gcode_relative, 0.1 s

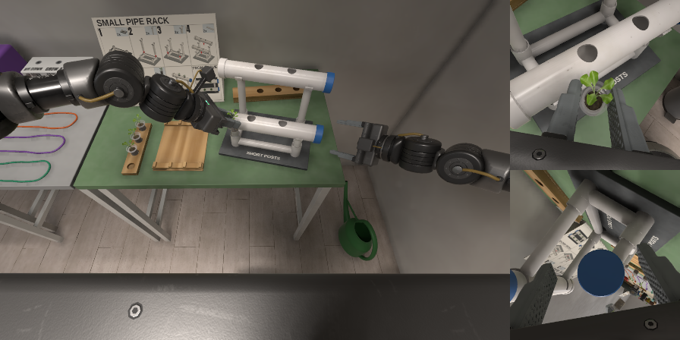R 559 -248 127, 60 68 -42, -68 14 -72, 80. L 567 62 192, 38 -61 -70, -85 -53 0, 26. Base. Head 0 59. Camera 119 0 663, 52 0 -85, 0 -100 0

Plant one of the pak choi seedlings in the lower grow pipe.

T2 G91 G1 X4.1 Y-22.3 Z5.6 A0.1 B0.1 C-1.8 S25.0
